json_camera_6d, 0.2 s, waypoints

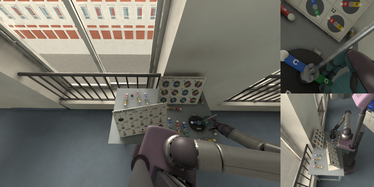R 579 265 857, -3 50 87, 2 -87 50, 10, tips 15 34 124, 23 58 126, 6 59 125, -10 43 56, -22 42 51. Base. Camera 921, 0 -51 -86
{"arm": {"position": [0.579, 0.265, 0.857], "rotation": [-1.000, -0.026, -0.015, 0.015, -0.867, 0.498], "gripper": 0.010, "thumb": [0.015, 0.034, 0.124], "index": [0.023, 0.058, 0.126], "middle": [0.006, 0.059, 0.125], "ring": [-0.010, 0.043, 0.056], "little": [-0.022, 0.042, 0.051]}, "base": [0.000, 0.000, 0.000]}

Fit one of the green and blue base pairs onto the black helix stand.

{"arm": {"position": [0.580, 0.266, 0.858], "rotation": [-1.000, -0.025, -0.014, 0.015, -0.866, 0.499], "gripper": 0.014, "thumb": [0.015, 0.031, 0.124], "index": [0.024, 0.062, 0.126], "middle": [0.006, 0.062, 0.125], "ring": [-0.010, 0.043, 0.056], "little": [-0.022, 0.042, 0.051]}, "base": [0.000, 0.000, 0.000]}
